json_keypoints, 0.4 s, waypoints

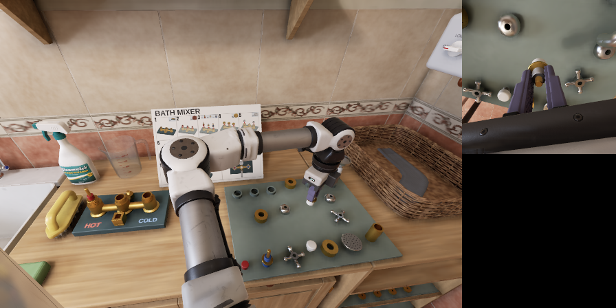R 741 13 989, 1 0 -100, 94 -34 1, 17. Base. Head 28 37. Camera 247 41 1472, 70 37 -61, 47 -88 0
{"arm": {"points": [740.2, 13.0, 1108.7, 723.6, 19.4, 988.6, 758.1, 6.8, 988.8]}, "base": [0.0, 0.0, 0.000], "head": [0.487, 0.651]}

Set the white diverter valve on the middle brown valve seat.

{"arm": {"points": [669.1, 155.8, 1124.7, 659.5, 159.6, 1004.7, 678.3, 152.8, 1004.6]}, "base": [-0.1, -0.1, 0.000]}
